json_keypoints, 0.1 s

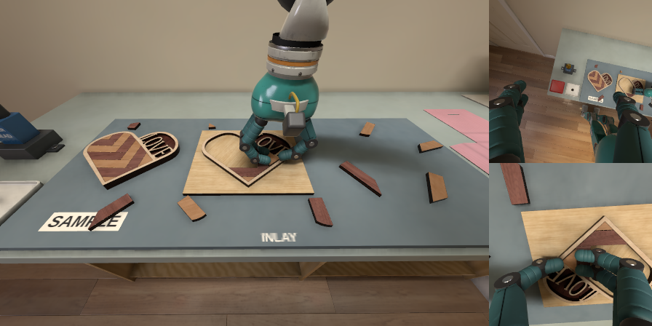R 408 -52 29, -1 2 -100, 0 100 2, 15, tips 0 -18 130, 12 14 131, -12 14 131. L 323 434 496, 41 7 -91, 17 -99 0, 126, tips 0 75 145, 12 -74 147, -12 -74 147. Base. Head 0 45. Camera 189 0 239, 71 0 -71, 0 -100 0
{"right": {"points": [409.1, -54.8, 149.1, 407.9, -69.6, 28.7, 407.9, -35.1, 29.4], "thumb": [0.0, -18.0, 129.7], "index": [11.5, 13.7, 131.1], "middle": [-11.5, 13.7, 131.1]}, "left": {"points": [274.5, 425.2, 605.4, 335.6, 361.6, 496.1, 311.1, 505.7, 496.2], "thumb": [0.0, 75.1, 145.5], "index": [11.5, -74.1, 146.5], "middle": [-11.5, -74.1, 146.5]}, "base": [0.0, 0.0, 0.000], "head": [0.000, 0.787]}

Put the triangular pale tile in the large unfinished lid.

{"right": {"points": [409.0, -55.5, 149.0, 407.8, -72.0, 28.6, 407.8, -33.9, 29.4], "thumb": [0.0, -21.0, 129.7], "index": [11.5, 15.7, 131.2], "middle": [-11.5, 15.7, 131.1]}, "left": {"points": [274.5, 425.0, 605.6, 335.5, 361.5, 496.2, 311.1, 505.5, 496.4]}, "head": [0.001, 0.785]}
